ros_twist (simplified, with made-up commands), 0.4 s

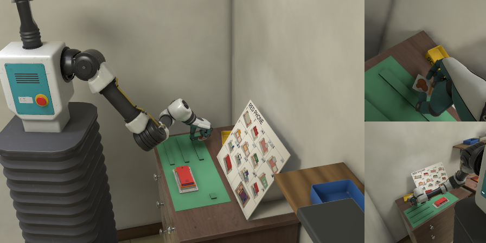R 343 -533 34, 0 -1 -100, 53 -85 1, 18, tips 17 23 106, 17 70 108, 6 44 68, -10 41 61, -22 40 55. Base. Camera -1449 -735 1196, 85 14 -51, 13 -99 -5

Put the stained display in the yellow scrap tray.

twist: {linear: {x: 0.045, y: -0.181, z: 0.017}, angular: {x: 0.00, y: 0.01, z: 0.34}}
gripper: {position: 0.015}
thumb: {thumb_x: 0.000, thumb_y: 0.000, thumb_z: 0.000}
index: {index_x: 0.000, index_y: 0.000, index_z: 0.000}
middle: {middle_x: 0.000, middle_y: 0.000, middle_z: 0.000}
ring: {ring_x: 0.000, ring_y: 0.000, ring_z: 0.000}
little: {little_x: 0.000, little_y: 0.000, little_z: 0.000}
cmd_vel: {linear: {x: 0.000, y: 0.000}, angular: {z: 0.000}}
